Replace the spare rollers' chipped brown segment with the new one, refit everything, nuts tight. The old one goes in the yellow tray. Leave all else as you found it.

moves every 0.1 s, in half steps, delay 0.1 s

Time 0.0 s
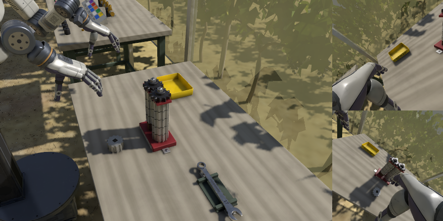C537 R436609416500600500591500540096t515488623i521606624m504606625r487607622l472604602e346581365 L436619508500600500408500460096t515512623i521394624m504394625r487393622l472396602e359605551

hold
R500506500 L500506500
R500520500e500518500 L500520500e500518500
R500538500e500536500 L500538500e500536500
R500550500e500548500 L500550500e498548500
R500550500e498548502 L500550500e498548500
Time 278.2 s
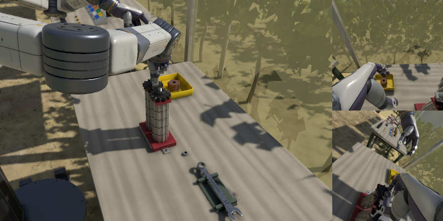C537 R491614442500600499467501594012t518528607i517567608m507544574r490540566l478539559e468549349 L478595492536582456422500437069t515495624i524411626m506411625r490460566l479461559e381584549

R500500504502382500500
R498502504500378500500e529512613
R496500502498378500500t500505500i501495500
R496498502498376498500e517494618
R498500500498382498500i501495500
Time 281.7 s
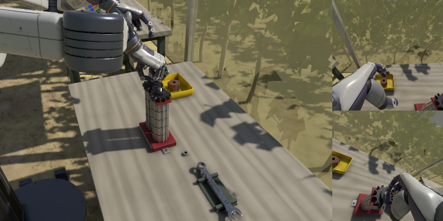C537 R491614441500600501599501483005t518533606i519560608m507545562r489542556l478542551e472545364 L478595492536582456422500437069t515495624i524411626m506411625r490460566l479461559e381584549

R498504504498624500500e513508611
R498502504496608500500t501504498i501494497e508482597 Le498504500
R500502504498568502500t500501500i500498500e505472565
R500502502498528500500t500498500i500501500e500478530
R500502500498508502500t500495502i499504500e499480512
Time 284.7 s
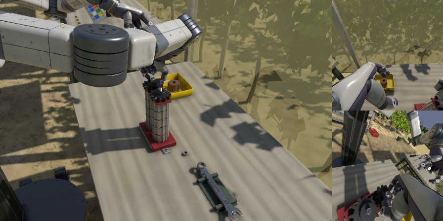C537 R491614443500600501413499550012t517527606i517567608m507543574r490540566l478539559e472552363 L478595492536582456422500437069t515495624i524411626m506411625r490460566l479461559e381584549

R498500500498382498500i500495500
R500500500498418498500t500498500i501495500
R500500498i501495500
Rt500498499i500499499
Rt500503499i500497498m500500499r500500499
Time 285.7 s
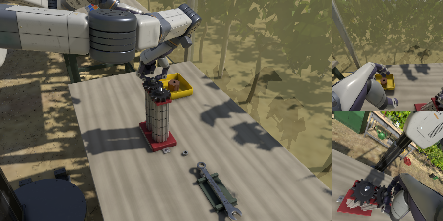C537 R490614443500600500401500485004t518532605i519560608m507543570r490540562l479539556e474551384 L478595493536582456422500437069t515495624i524411626m506411625r490460566l479461559e380584549

R502502500500564500500m500500497r500500497l501501498
R504502500500602500500m500500497r500501497l500500498e493502409
R504502500500620500500
R504502498500622500500m500500497r500501497l500500498e481496386
R504502498502624500500
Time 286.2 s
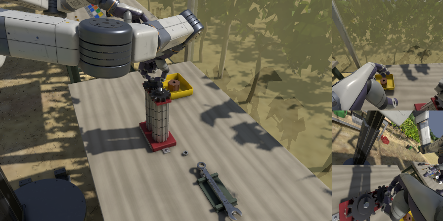C537 R491614443500600499419501559004t518532606i518560608m507543566r490541558l479540553e472551364 L478595492536582456422500437069t515495624i524411626m506411625r490460566l479461559e380584549

R502502498502618500500e470482395
R502502498502608500500m500501498r500501499l500501499
R502502498500598500500e479454440
R502502498500586500500
R500502498500572500500
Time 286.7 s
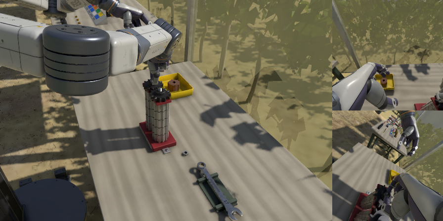C537 R491614442500600499496501600005t518532606i518560608m507544563r490542556l478541551e466543345 L478595493536582456422500437069t515495624i524411626m506411625r490460566l479461559e381584549

R500502498500564500500
R500502498500564500500e496462496
R500502498500566500500
R498502498500566502500
R498502498500568502500
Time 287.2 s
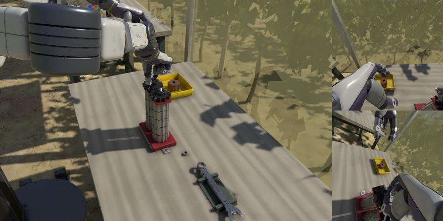C537 R491614442500600499549500587005t518533606i518560608m507544563r490542556l478541551e465537344 L478595493536582456422500437069t515495624i524411626m506411625r490460566l479461559e381584549

R498502498500574500500
R498502498500590500500e517518535
R498502498500604500500
R498502498500616500500
R498502500498620500500e534520603
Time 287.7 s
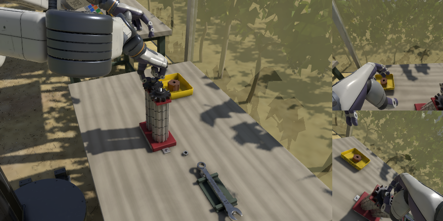C537 R491614441500600501596500527005t518533606i518560608m507544563r490542556l478541551e469542354 L478595493536582456422500437069t515495624i524411626m506411625r490460566l479461559e380584549

R498502500498624500500
R498502500498624500500e521522612
R498502500498624502500e514518607
R496502500498614502500e509496595
R496502500498574502500
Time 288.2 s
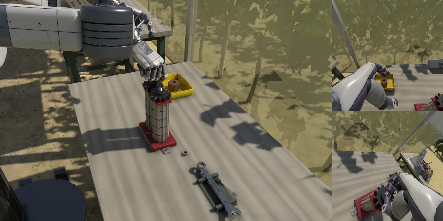C537 R491614441501600501573500432005t516532606i518561609m507544563r490542556l478541551e474545379 L478595493536582456422500437069t515495624i524411626m506411625r490460566l479461559e381585549

hold
hold
hold
R500500500500500500500
hold
hold
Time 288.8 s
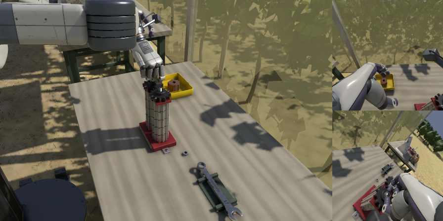C537 R491614442501600500564500423005t516532606i518561609m507544563r490542556l478541551e474545382 L478595493536582456422500437069t515495624i524411626m506411625r490460566l479461559e381585549

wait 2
Rt501503498i501494497
Rt500501500i500499500
Rt500498500i500502500
Rt500495500i500504500
Rt500493500i499508499m500499502r500499502l500499502
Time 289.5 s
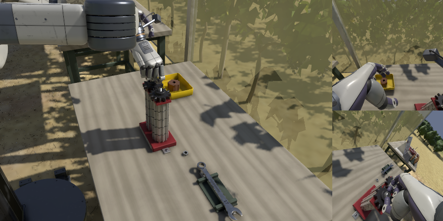C537 R491614442501600501564500423008t515530606i518562609m507544563r490542556l478541551e474545382 L478595493536582456422500437069t515495624i524411626m506411625r490460566l479461559e381585549

Rt501495500i499506499m500499506l500499503
Rt501498500m500500507r500499506
Rt502500500m499501507r500499504l501499505
Rt501501500i500499500m499500506
Rr500500502l501499504
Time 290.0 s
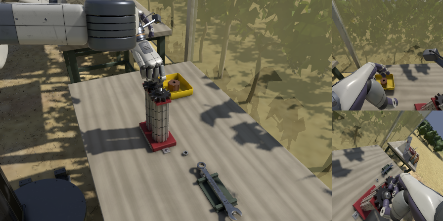C537 R491614442501600500563500423015t517526606i517568608m506544572r490540562l479539557e474545382 L478595493536582456422500437069t515495624i524411626m506411625r490460566l479461559e381585549

Rr500500502l500500502
Rr500500502l500500502
Rm500500501r500500502
R500496498t500499500i500501500r500500502
R507474493498494502500e499464490
R515446483498486502500e498442478
R537424461500464502500e491430435
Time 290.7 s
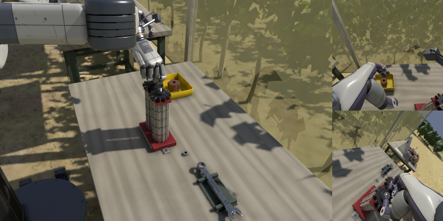C537 R491612441500600500564500424015t517526606i517568608m506543574r490540565l479539560e474543381 L478595493536582456422500437069t515495624i524411626m506411625r490460566l479461559e381585549

R557416438500442500500e481436386
R572420421500424500500
R577428418500416500500
R572476423500406500500
R563530435500398500500
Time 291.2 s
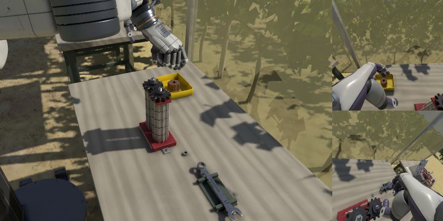C537 R505593427500600500593500464015t517525606i517569608m506543574r490540566l479539560e468530355 L478595492536582456422500437069t515495624i524411626m506411625r490460566l479461559e381585549

R544586453500402500500
R528618472502412498500
R517638483502420498500e483552467
R513638487500426500500e493540487
R511624489500434500500e506534506
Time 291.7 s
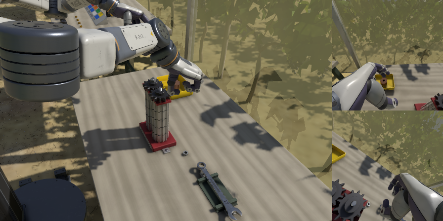C537 R516615416500600500589500546015t517525606i517569608m506543574r490540566l479539560e459543333 L478595493536582456422500437069t515495624i524411626m506411625r490460566l479461559e381585549

R509608491502444500500e511524515
R509596491502450500500e518524528
R509586491500454500500e514536525
R509580493500456498500e507558519
R509576493500460498500e495580510
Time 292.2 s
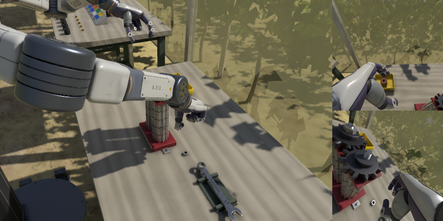C537 R518640413499600499559501581015t517525606i517569608m506543574r490540566l479539560e462551338 L478595493536582456422500437069t515495624i524411626m506411625r490460566l479461559e381585549

R507574493500462498500e491592511
R505576492500470500500e489586515
R502568496502480500500e494564522
R500544498e497536514
R500516502500496498500
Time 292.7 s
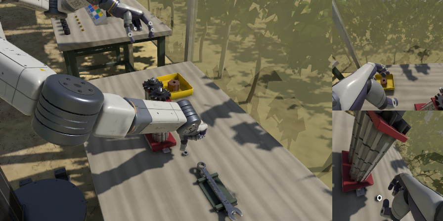C537 R520657412499600500538500593015t517525606i517569608m506543574r490540566l479539560e461568341 L478595493536582456422500437069t515495624i524411626m506411625r490460566l479461559e381585549

R500500500
hold
hold
hold
R502518502 Le494494500
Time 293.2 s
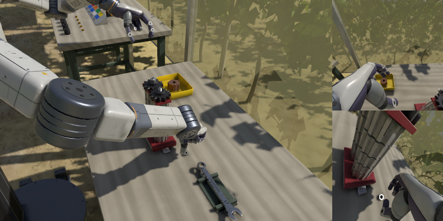C537 R520659412500600500536500593015t517525606i517569608m506543574r490540566l479539560e460569342 L478595493536582456422500437069t515495624i524411626m506411625r490460566l479461559e381585549

R502536502500502500500
R500544502
R500538500
R502530500
R500524498
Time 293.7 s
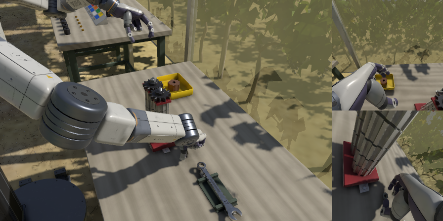C537 R520667412500600500537500593015t517525606i517569608m506543574r490540566l479539560e460574346 L478595493536582456422500437069t515495624i524411626m506411625r490460566l479461559e380584549

R500514500
R498506500
hold
Rt501505500i501495500
hold
Ri500495500
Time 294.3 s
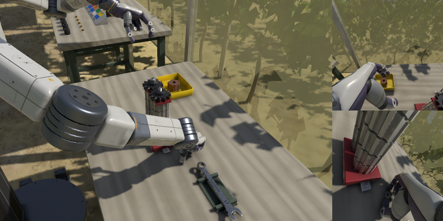C537 R520669412500600500537500593014t517526606i517568608m506543574r490540566l479539560e460576347 L478595493536582456422500437069t515495624i524411626m506411625r490460566l479461559e380584549

Rt500502500i500495500
Ri500495500
Rt500501500i501495500
Rt500503500i501495500
Rt500501499i500498499
